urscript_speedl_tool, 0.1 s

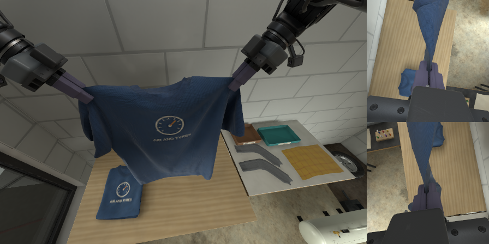R 147 202 330, -52 85 -8, -14 0 99, 6. L -254 201 273, 53 85 7, 14 0 -99, 6. Base. Head -8 48. Camera 1038, 0 74 67, 100 0 0

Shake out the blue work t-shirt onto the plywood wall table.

speedl(in_tool([-0.023, -0.023, 0.027, 0.00, 0.00, 0.00]), a=5) # right
rq_move(255) # right
speedl(in_tool([-0.017, 0.029, 0.026, 0.00, 0.00, 0.00]), a=5) # left
rq_move(236) # left
set_base([0.000, 0.000, 0.00])
set_head([0.00, 0.00])
